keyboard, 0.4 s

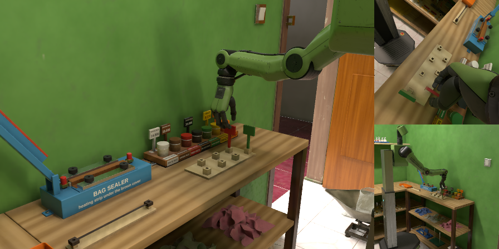R 159 391 1264, 33 86 37, -57 50 -65, 25, tips 15 27 124, 23 67 126, 6 67 126, -10 40 66. Base. Camera 1320, 0 30 95, 100 -1 0

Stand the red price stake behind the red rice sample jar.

> f21 x12 thumb 1 4 -1 index 0 -8 -1 middle 0 -7 -1
